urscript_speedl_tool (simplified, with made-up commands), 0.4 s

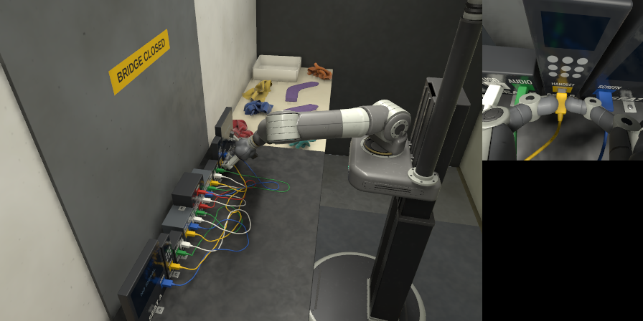R -107 994 1398, -72 67 20, 23 -4 97, 8, tips 0 -18 159, 30 126 155, 0 13 161, -30 126 155. Camera 1047, -2 58 82, 100 3 0

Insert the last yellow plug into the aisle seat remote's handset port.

speedl(in_tool([0.001, 0.001, 0.002, 0.00, 0.00, 0.00]), a=5)
rq_move(231)
set_thumb([0.000, -0.031, 0.013])
set_index([0.000, 0.006, -0.007])
set_middle([0.000, 0.042, 0.020])
set_ring([0.000, 0.000, 0.000])
